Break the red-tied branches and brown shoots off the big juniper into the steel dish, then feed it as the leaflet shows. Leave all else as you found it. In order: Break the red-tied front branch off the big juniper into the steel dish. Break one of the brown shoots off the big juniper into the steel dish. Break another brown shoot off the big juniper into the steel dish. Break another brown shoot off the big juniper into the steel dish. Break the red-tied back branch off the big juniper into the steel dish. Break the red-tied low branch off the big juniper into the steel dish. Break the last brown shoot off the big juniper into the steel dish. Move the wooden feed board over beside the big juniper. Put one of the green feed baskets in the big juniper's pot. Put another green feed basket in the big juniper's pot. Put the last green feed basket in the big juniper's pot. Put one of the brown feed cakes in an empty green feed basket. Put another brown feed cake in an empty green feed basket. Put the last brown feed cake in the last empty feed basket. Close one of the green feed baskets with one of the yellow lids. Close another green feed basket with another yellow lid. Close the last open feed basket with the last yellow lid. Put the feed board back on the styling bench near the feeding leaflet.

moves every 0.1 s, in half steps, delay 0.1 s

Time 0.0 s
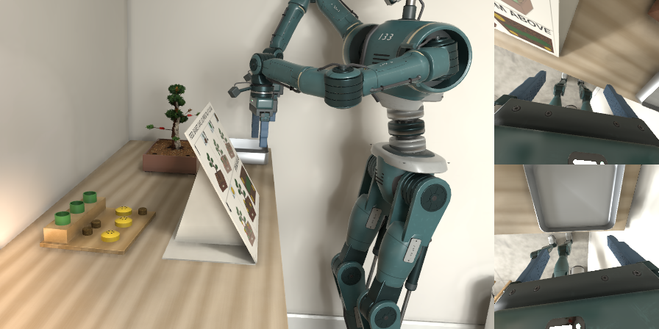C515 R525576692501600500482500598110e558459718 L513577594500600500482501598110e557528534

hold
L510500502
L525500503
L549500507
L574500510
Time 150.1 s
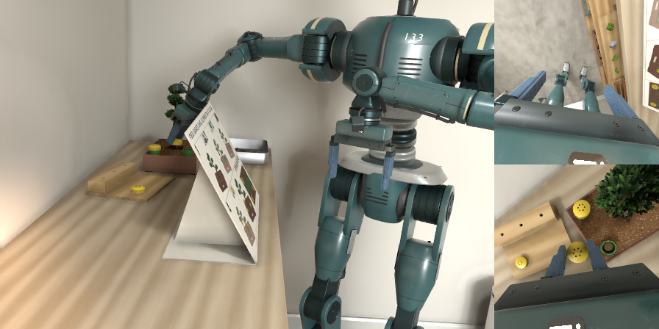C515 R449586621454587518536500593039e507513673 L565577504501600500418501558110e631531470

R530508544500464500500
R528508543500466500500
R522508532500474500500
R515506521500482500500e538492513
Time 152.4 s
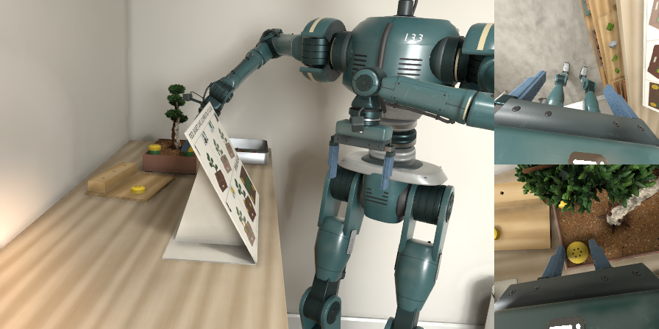C515 R455595633450586502503500600046e524509683 L565577504501600500418501558110e631531470

hold
R499486502
R499474502500500500478
R502476501
R501486498
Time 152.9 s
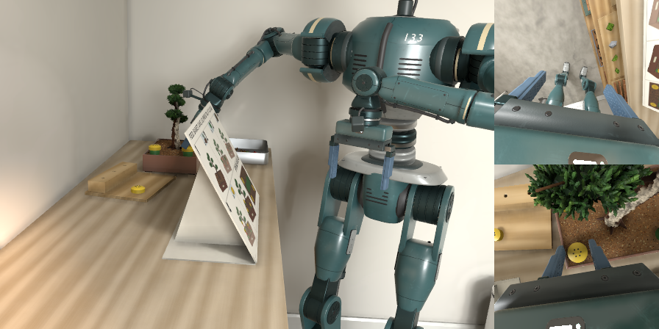C515 R455591634450586502503500600036e526508683 L565577504501600500418501558110e631531470

hold
hold
hold
R500500500500500500492
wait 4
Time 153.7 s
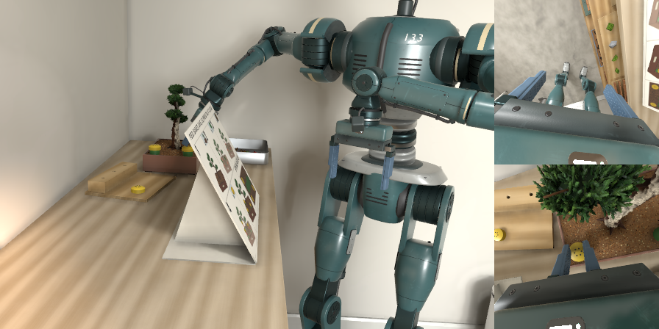C515 R455590633450587502503500600024e526507683 L565577504501600500418501558110e631531470

hold
hold
hold
R500502500
R500506500
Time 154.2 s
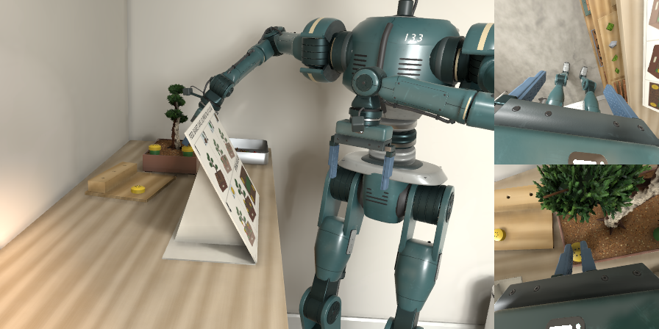C515 R455590633450587502503500600016e526507683 L565577504501600500418501558110e631531470

R500514500
R500522500
R502528501
R499532502
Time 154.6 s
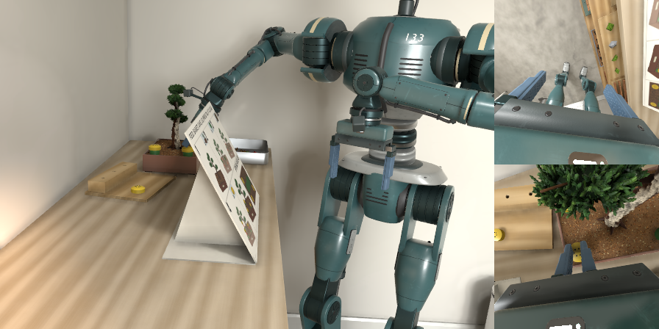C515 R455591633449586502503500600016e525508683 L565577504500600500418500558110e631531470

R499534502500500496500
hold
hold
R501524503e498510499
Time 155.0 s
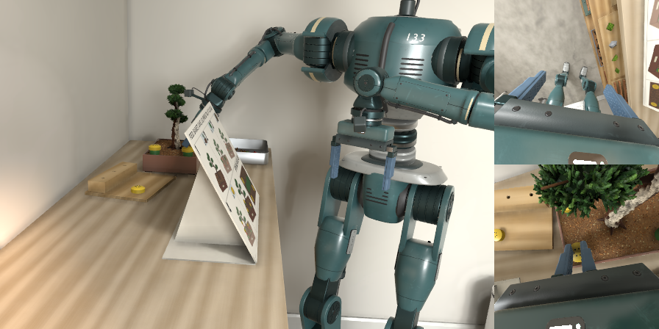C515 R455591633448585502503500600016e525508683 L566577504500600500418500558110e631531470

R500512500
R499494491500494494500
R498476478501488496534
R493466452501480503500
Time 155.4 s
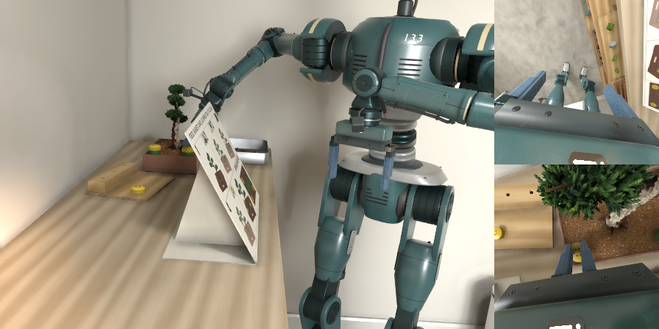C515 R455590632450587501501499600016e525508683 L565577505501600500418501558110e631532470

R490472432500474504500
R482482415498472506500
R474490404494474509500e445520476
R467496399494474510500
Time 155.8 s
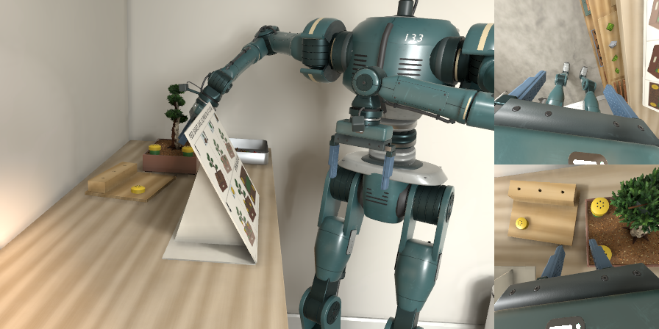C515 R453585618448585491483499599050e520507681 L565577504500600500418501558110e631531470

R465502398494474510500
R460512400495472507500
R456524405497470503500
R453536413499470504500
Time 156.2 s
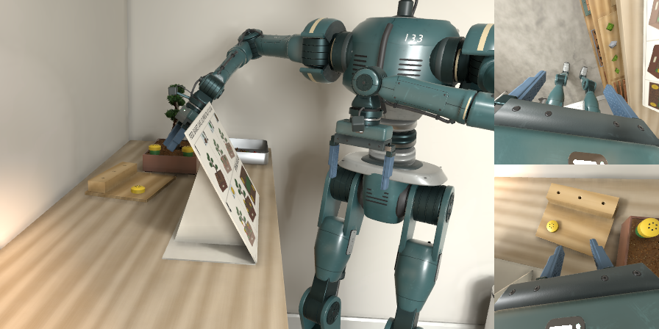C515 R446587596446581478464502593050e506511672 L565577504500600500418501558110e631532470

R453544419499470504500
R453548423500470504500
R456550431500472504500
R465542447500478504500
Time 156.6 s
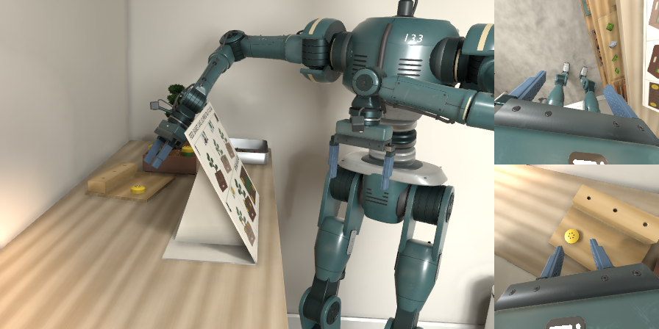C515 R436596579450580466445501583050e491512658 L565577504500600500418501558110e631532470

R477526465500486504500
R490512483499494502500
hold
hold
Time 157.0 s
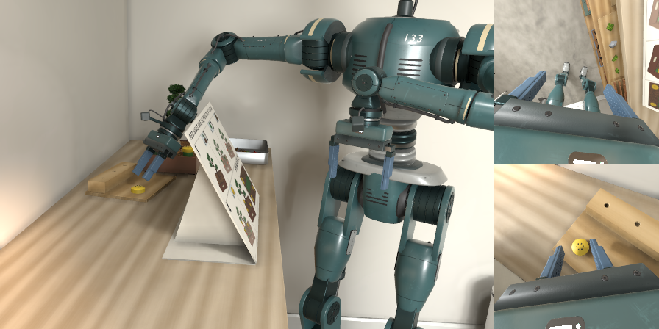C515 R432601573452579462438500578050e485514649 L565577504500600500418501558110e631532470

hold
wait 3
R496506500
R490512498
R487522495
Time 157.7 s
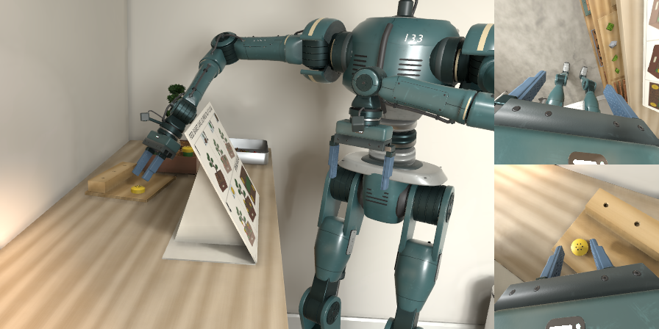C515 R432602573452579462438500578050e485514649 L565577504500600500418501558110e631532470

R485530494
R489532496
R494528498e487502478
R498520499
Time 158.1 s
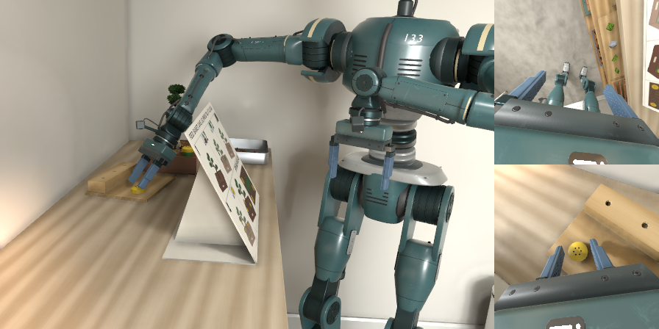C515 R429608572452579462438500578050e482516643 L565577504501600500418501558110e631532470

R498512499
hold
R500502500
hold
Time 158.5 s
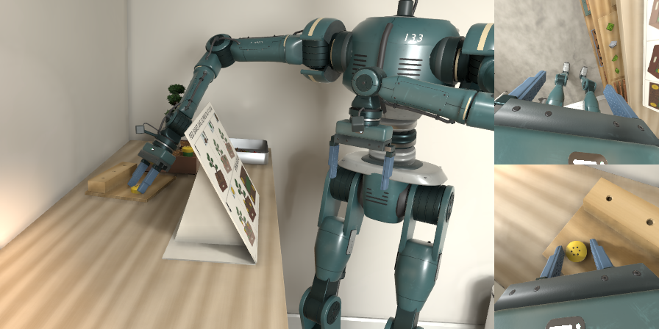C515 R429610572452579462438500578050e481516642 L565577504501600500418501558110e631531470

R501500498500500500485
hold
hold
hold
hold
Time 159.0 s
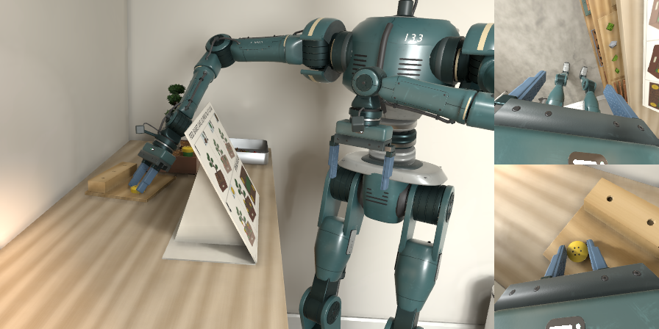C515 R429610572452579462438500578039e481516642 L565577504501600500418501558110e631531470

hold
R502488505
R506476513502502501500
R516462536503508503500
R528456560504514506500
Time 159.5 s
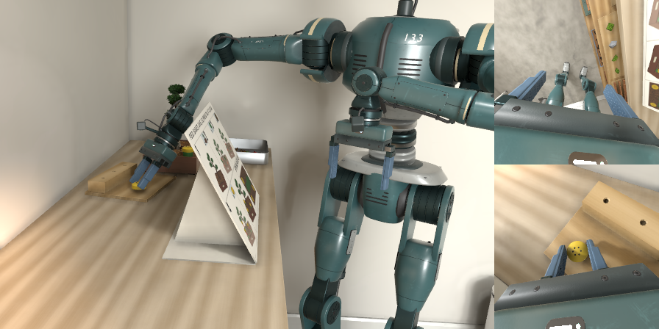C515 R430607573451579463439499579039e482515644 L565577504501600500418501558110e631531470

R538454584505520509500
R543456597505522509500
R546458600505524509500
R546460600504528510500e576488575
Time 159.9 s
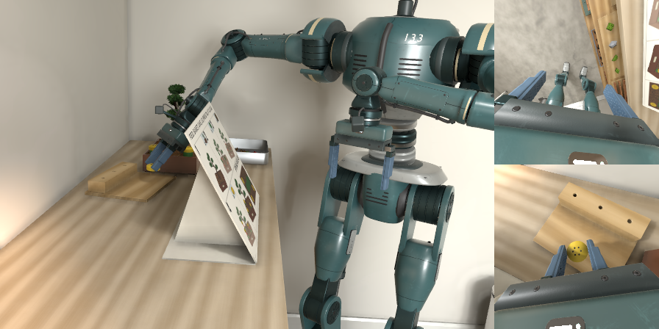C515 R437597591442577473451493587038e492512660 L565577504501600500418501558110e631531470

R548462601502530512500e584492570
R548462601500530511500e591490564
R543468603500528506500e594484556
R537476607501526503500
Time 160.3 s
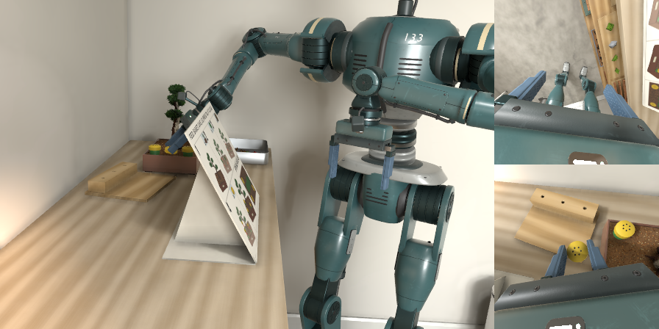C515 R447589612432572487471489595038e510509675 L565577505501600500418501558110e631531470

R533482612500522500500
R530484613496520499500
R527488616494520498500
R523494617495522496500
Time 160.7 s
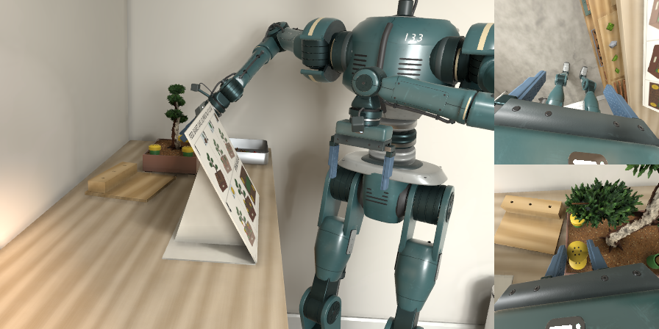C515 R453585636431572497486491599039e529504684 L565577504501600500418501558110e631531470

R518504617494526493500
R514510617492530493500
R512514617490532492500
R510514610490530492500
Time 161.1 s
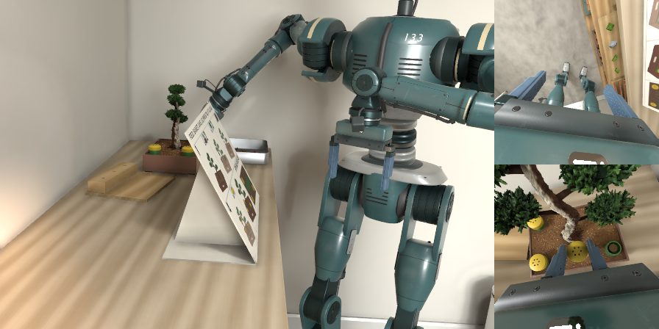C515 R456586660435575506505496600039e541497686 L565577504501600500418501558110e631531470

R508510587494524493500
R506508561496516494500
R503504529
hold
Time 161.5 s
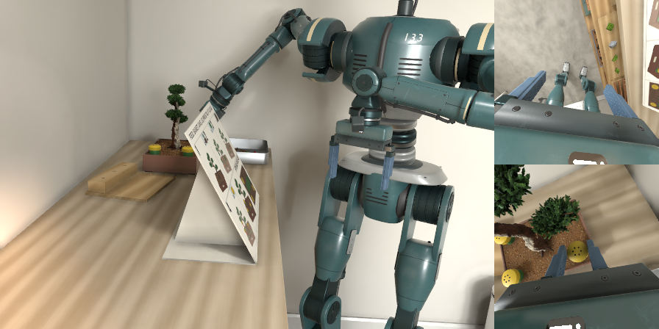C515 R458588677440579512520500598038e542492685 L565577504500600500418501558110e631531470

hold
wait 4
R498506499
R497512501
R497520501
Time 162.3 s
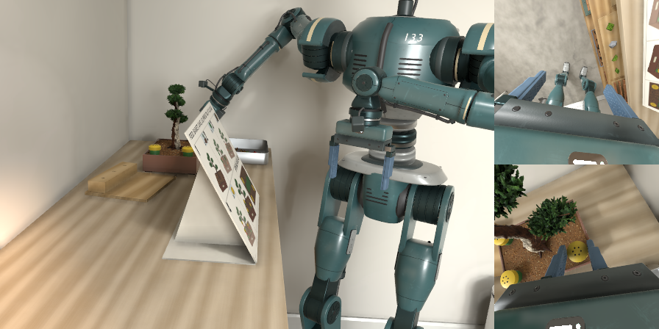C515 R457588677440579512520500598038e542492685 L565577504501600500418501558110e631531470

R497524501500502500500
R497522501
R498518499
R498512499
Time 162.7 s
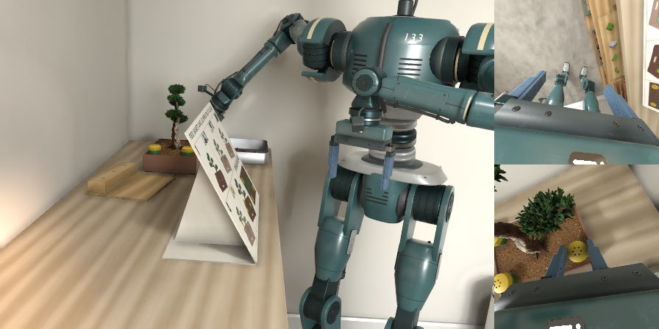C515 R457593677440579513521500598038e541497686 L565577504501600500418501558110e631531470

R500508500500500500510
R502504501500500500508
hold
hold
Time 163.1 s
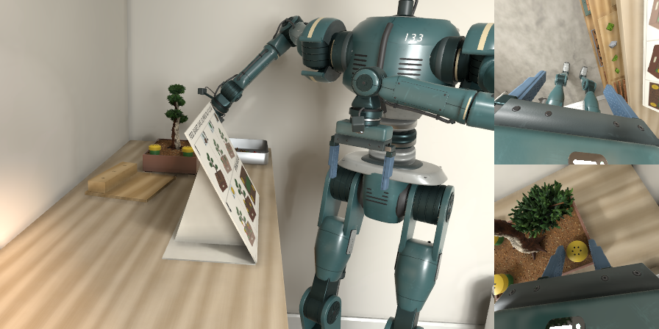C515 R457594677440579513521500598046e541498686 L565577504500600500418501558110e631531470

hold
hold
R497484501
R497472501500500500478
R497474501
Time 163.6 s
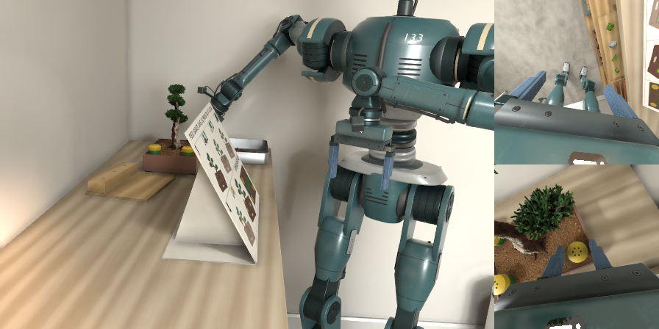C515 R456592677440579513521500598046e541497686 L565577505501600500418501558110e631531470

R500486500
hold
R500498500
R500500500500500500492
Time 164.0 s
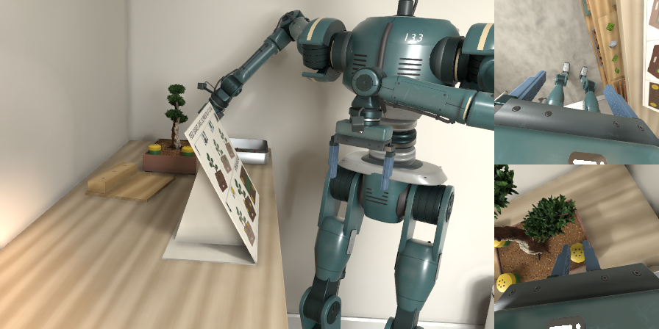C515 R456589677440579513521500598024e541494685 L565577505501600500418501558110e631531470

R500500500
hold
R500504500
R500510500
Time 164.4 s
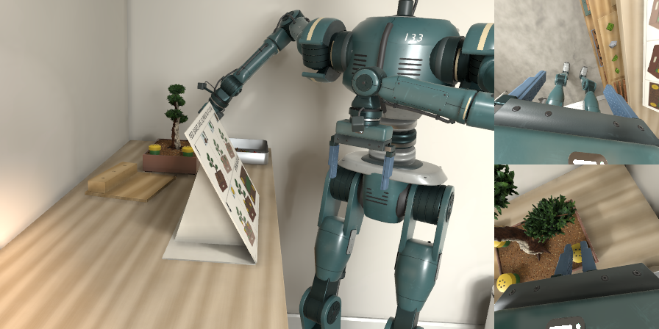C515 R456590677440579513521500598016e541494685 L565577504501600500418501558110e631531470

R499518502
R499522502
R499526502
R499530504
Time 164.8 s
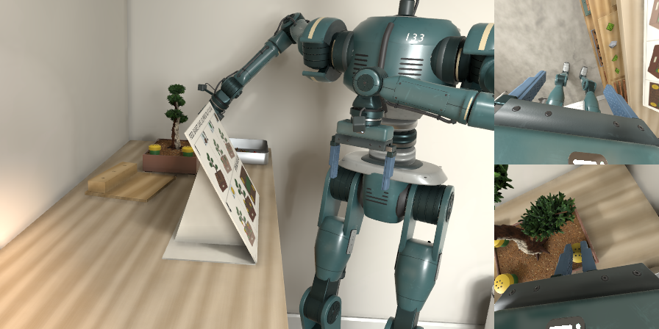C515 R456591677439578513521500598016e542497686 L566577504500600500418500558110e631531470

hold
hold
hold
R499516502
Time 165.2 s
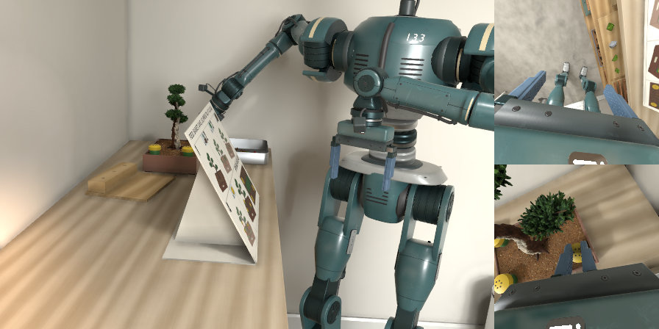C515 R456591677438577513521500598016e542497686 L566577504500600500418500558110e631531470

R499502497500500496500
R503484477506496500500
R507468451513492505540e509492499
R513462423522490509540e496492499
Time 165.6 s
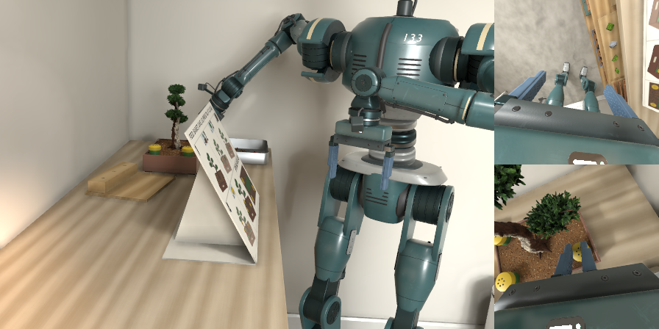C515 R457589674438577514519497598016e543496686 L565577505501600500418501558110e631532470

R515470403530488512540e465494495
R516476390533484515540e437496490
R514478389533484515536e421512488
R504484392527482508500
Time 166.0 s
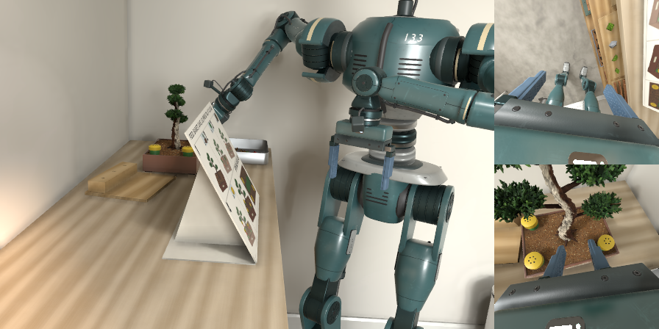C515 R461583654429567522510478597048e537495685 L565577504501600500418501558110e631531470

R487492396522482500500
R467508403511478487500
R451520405503476477500
R441526410497476471500
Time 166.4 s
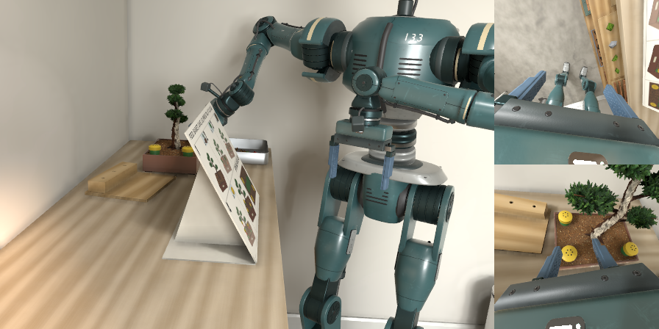C515 R457582633428566520495466594062e518500679 L565577504501600500418501558110e631531470

R438526411497476469500
R439524409495474468500
R442524408495474468500
R443524411495474468500
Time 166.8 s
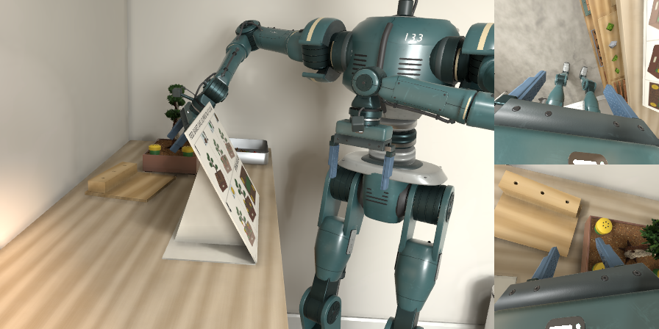C515 R445588614442581507472472592070e504504670 L565577504500600500418501558110e631531470

R444524413497474469500
R446520425498472471500
R449516439499470476500
R453510466499466480500
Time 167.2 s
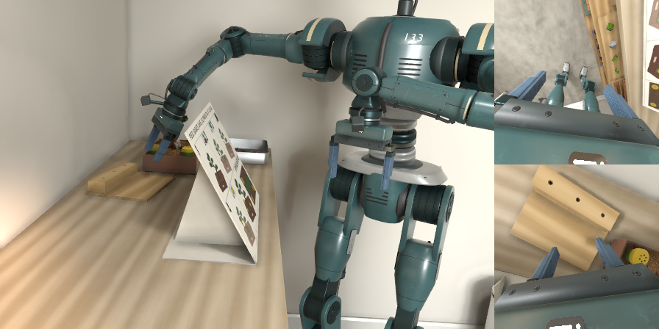C515 R433593595463593496447482583070e489511656 L565577504501600500418501558110e631531470

R458506488500464485500
R459502501500462489500
R462502502501460492500
R462502504502460490500
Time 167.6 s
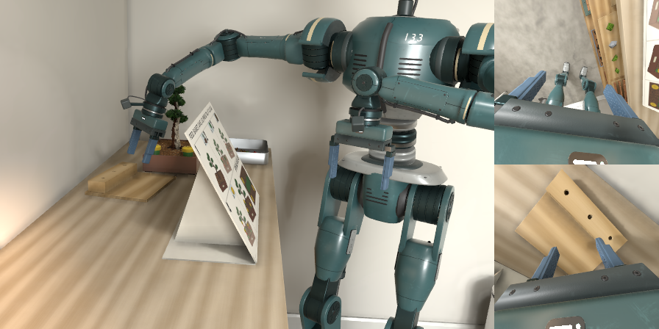C515 R425594594473596489428488568070e487512652 L565577505500600500418501558110e631531470

R462502504502460490500
R462502504500460489500
R462502504500460489500
R464502505502460490500
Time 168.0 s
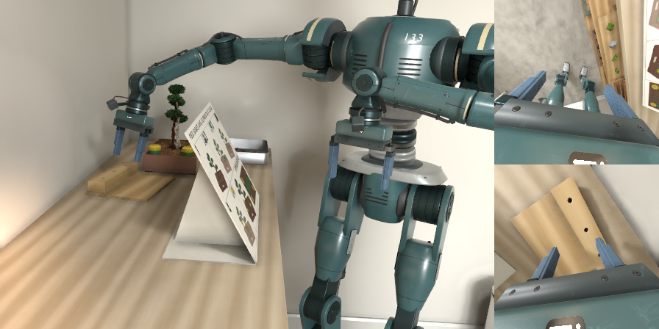C515 R417594594485597483411494545070e483515646 L565577504500600500418501558110e631531470

R464502505503462493500e475510445
R470502505502470494500e482512452
R479498505501480496500e488510465
R491502505501490496500e494504478
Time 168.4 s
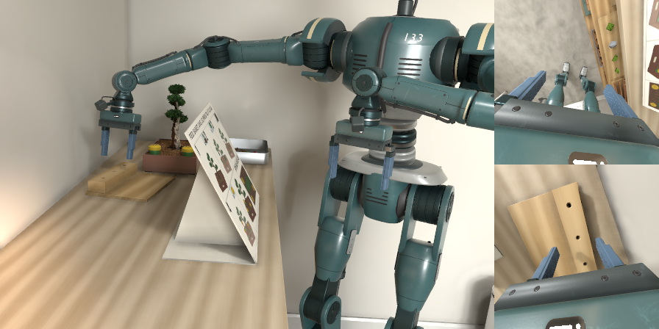C515 R411594595495598481403499523070e479517636 L565577504501600500418501558110e631531470

R496500500500496500500e498502493
hold
hold
hold
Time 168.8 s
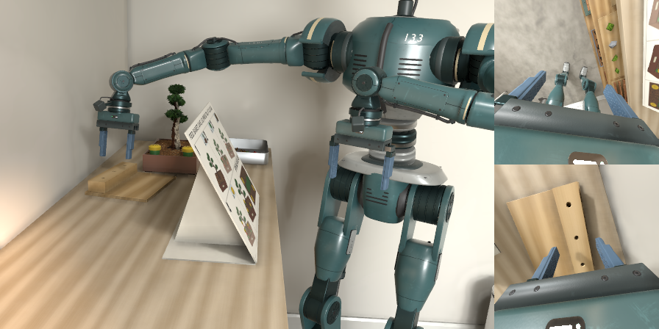C515 R410594595496598481402500520070e478519633 L565577504501600500418501558110e631531470

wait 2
R501510503
R501520503
R499536502
R498546499
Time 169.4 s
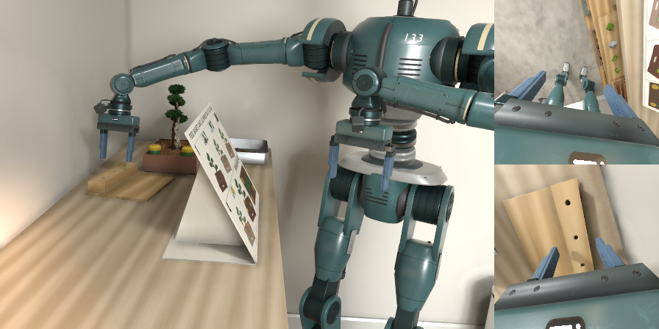C515 R410597596496598481402500520070e478519633 L565577505501600500418501558110e631531470

R500550500
R500542500
R500530500
R500518500
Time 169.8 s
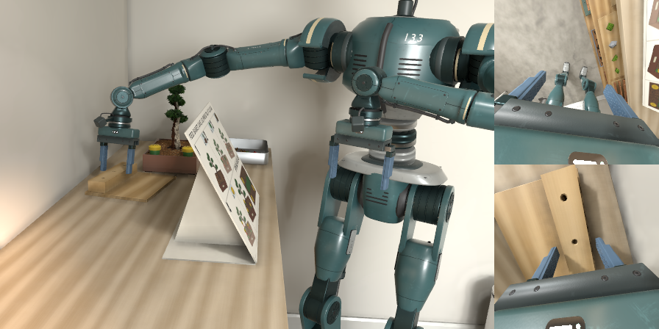C515 R410606596496598481402500520070e478524629 L565577504501600500418501558110e631531470

R500510500
hold
R500500500
R500498500500500500460
R500500500500500500460
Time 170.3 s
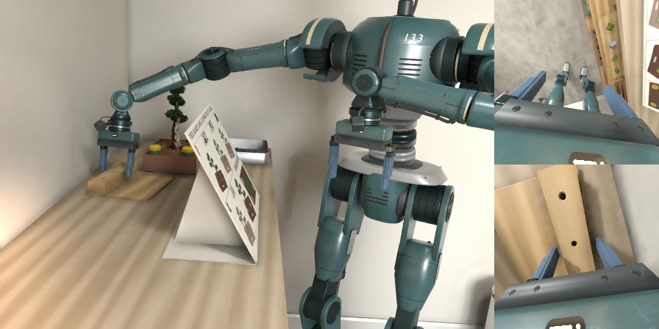C515 R410608596496598481402500520070e478525628 L565577504501600500418501558110e631531470

R500500500500500500460
R500500500500500500460
R500500500500500500460
R500500500500500500490
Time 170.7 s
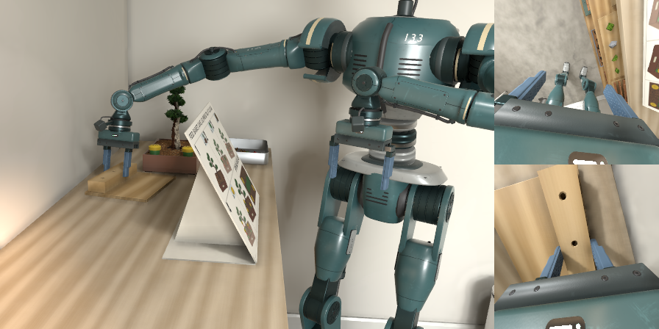C515 R410608596496598481402500520050e478525628 L565577504501600500418501558110e631531470

R500500500500500500490
R500500500500500500490
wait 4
R500494500
R500490500
R500480500
R500476500
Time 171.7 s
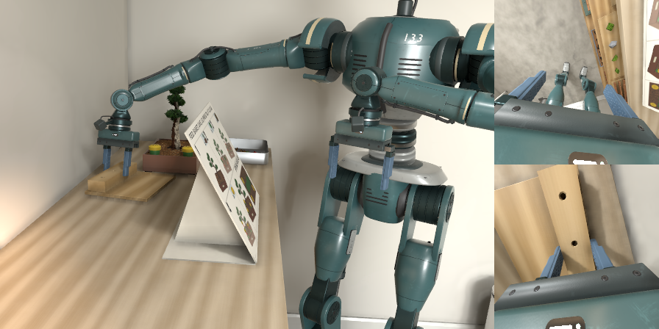C515 R410607596496598482402500520050e478525628 L565577504501600500418501558110e631531470

R500476500
R500482500
hold
hold
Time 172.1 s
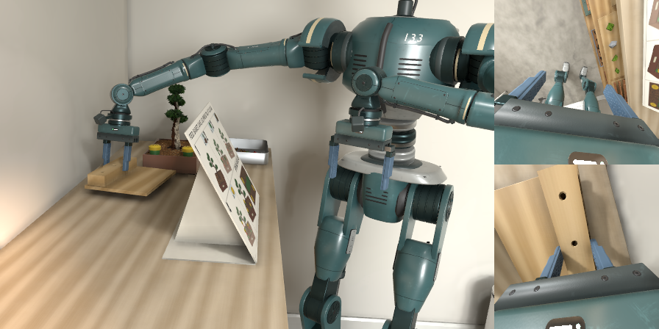C515 R410603596496598482402500520050e478523630 L565577504501600500418501558110e631531470

hold
B501501500
B506504502
R503496499 B516510505
B527517508
